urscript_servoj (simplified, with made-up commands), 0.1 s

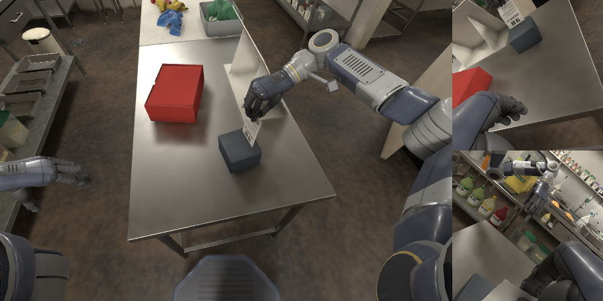R joints 31 84 -86 55 139 -88 -89, 515 -82 185, -12 32 -94, -35 87 34, 0, tips 15 40 123, 19 50 125, 4 51 125, -12 47 121, -27 49 110. L joints 103 49 -56 106 90 -111 -58, 292 395 149, 0 -1 -100, -57 82 0, 96, tips 15 11 123, 21 -104 124, 4 -104 126, -12 -104 122, -28 -103 103. Torso joints 514. Base. Head 0 55. Camera 105 1 604, 57 0 -82, 0 -100 0
right: servoj([0.5449, 1.4623, -1.4982, 0.9630, 2.4341, -1.5339, -1.5596])
right: rq_move(255)
right: set_thumb([0.015, 0.040, 0.123])
right: set_index([0.019, 0.050, 0.125])
right: set_middle([0.004, 0.051, 0.125])
right: set_ring([-0.012, 0.047, 0.121])
right: set_little([-0.027, 0.049, 0.110])
left: servoj([1.8034, 0.8574, -0.9832, 1.8565, 1.5795, -1.9423, -1.0151])
left: rq_move(0)
left: set_thumb([0.015, 0.011, 0.123])
left: set_index([0.021, -0.104, 0.124])
left: set_middle([0.004, -0.104, 0.126])
left: set_ring([-0.012, -0.104, 0.122])
left: set_little([-0.028, -0.103, 0.103])
set_torso([0.514])
set_base([0.000, 0.000, 0.0000])
set_head([0.0010, 0.9611])

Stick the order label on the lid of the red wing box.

right: servoj([0.5437, 1.5128, -1.4648, 0.9817, 2.4578, -1.5520, -1.5007])
right: set_thumb([0.016, 0.052, 0.119])
right: set_index([0.020, 0.040, 0.121])
right: set_middle([0.004, 0.047, 0.123])
left: servoj([1.8035, 0.8563, -0.9843, 1.8563, 1.5779, -1.9416, -1.0162])
left: set_thumb([0.015, 0.010, 0.124])
left: set_index([0.021, -0.105, 0.125])
left: set_middle([0.004, -0.104, 0.125])
left: set_ring([-0.012, -0.105, 0.122])
left: set_little([-0.028, -0.104, 0.103])
set_base([0.000, 0.000, 0.0003])
